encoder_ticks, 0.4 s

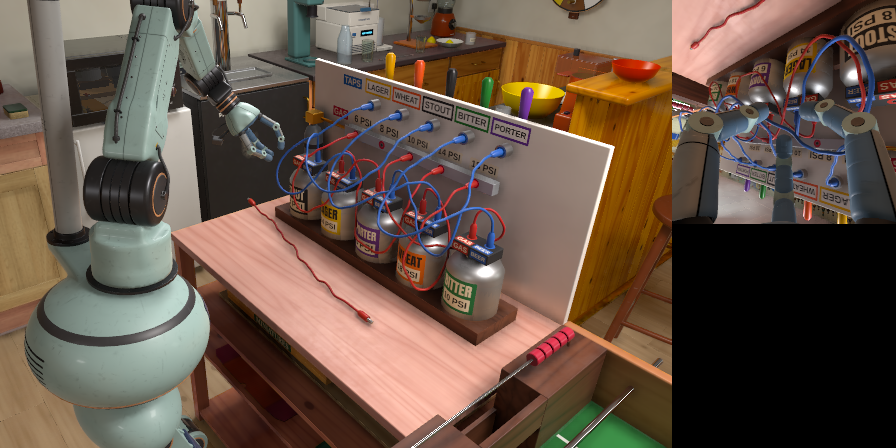R joints -46 29 101 -54 62 56, 461 243 292, 47 -48 -74, 85 48 23, 35, tips 0 -25 147, 22 13 147, -22 13 147. Torso joints 311. Base. Camera -334 -948 844, 57 67 -47, 77 -64 3
1521,2383,3201,1430,2754,2682,35,0,-25,147,22,13,147,-22,13,147,311,0,0,2048

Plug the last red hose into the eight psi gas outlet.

1586,2310,3348,1482,2698,2488,35,0,-26,147,23,13,147,-22,13,147,311,0,0,2048
